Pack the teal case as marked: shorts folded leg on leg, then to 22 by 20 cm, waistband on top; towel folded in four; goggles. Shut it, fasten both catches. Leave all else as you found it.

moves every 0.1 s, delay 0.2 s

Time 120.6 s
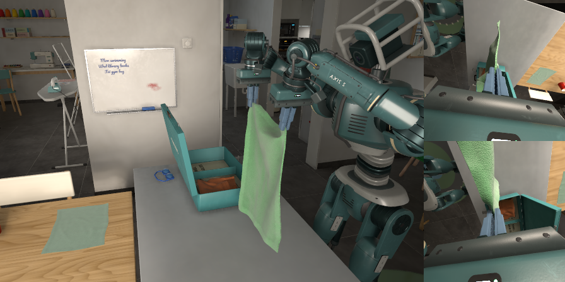C521 R534568514500600500403500475004e556533583 L550568453493596526403500475003e608549398

R519500504 L521501501499501499500
R519502504501500499500 L520501501499501499500
R519502504 L521501501499500498500
R521502505 L522502501
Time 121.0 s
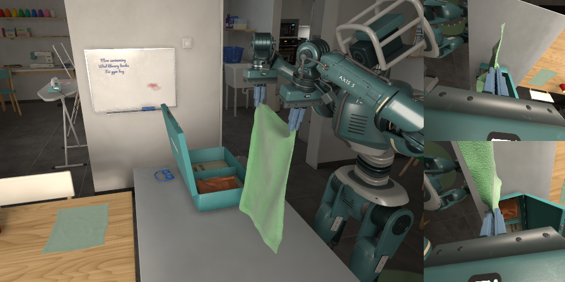C521 R541568516500600500403500475004e557532586 L557568453493596526403500475003e611549396

R522502505500501498500 L523502502
R523503505 L524502503500501498500e512499494
R524503506500500498500 L525502504
R526503507501500498500 L527503505500500498500
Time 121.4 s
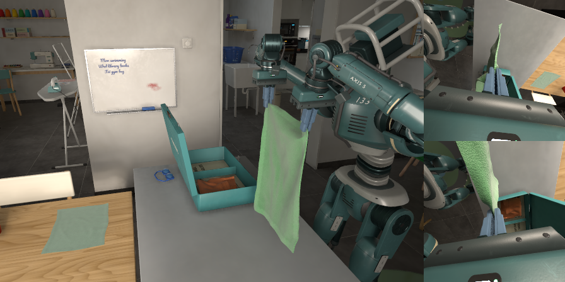C521 R549569517501600501403501475004e558532589 L566569454495597525403501475003e616550393

R528503507501500498500e505496508 L529503506500500498500
R532504508501500498500e506495508 L532503507500500497500
R535505509501501497500e505496508 L535504509501501497500
R534506509501501496500e504498507 L534505509501501497500
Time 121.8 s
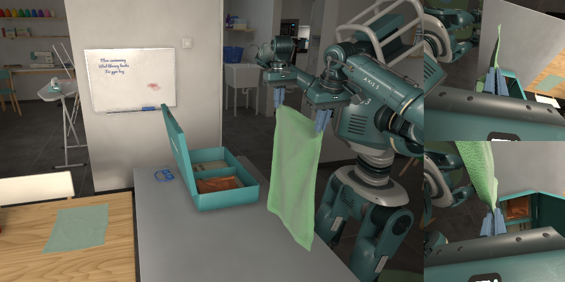C521 R560570520503600501403503475004e559532592 L577570456497597525403504475003e621550390

R530507507 L529507507501500497500
R519512504500500498500 L518513504501500497500
R507518501500500498500 L507518501
R495522499 L495522499
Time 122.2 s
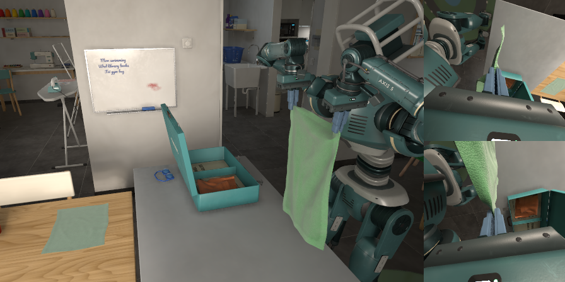C521 R574573523506600502403507475004e561530595 L591573459501597526404507475003e627551388

R487523497500500500500 L487523497
R479521496 L480521495499500501500
R475518494500500501500 L476519494499500502500
R475517494 L475518494e494505501
